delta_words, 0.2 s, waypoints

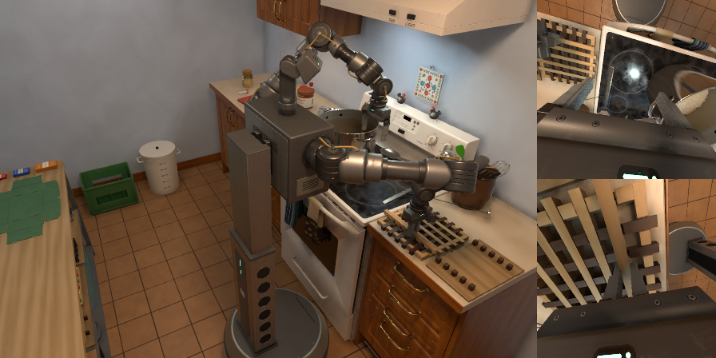R 570 1042 1173, 1 100 0, -89 0 -45, 15. L 433 729 1449, 0 100 0, -47 0 88, 110. Base. Camera 2000, -1 55 83, 100 1 0

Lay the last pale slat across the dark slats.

R left 2 down 3 away 3 tipaway 0 close 15 L near 1 B500500500
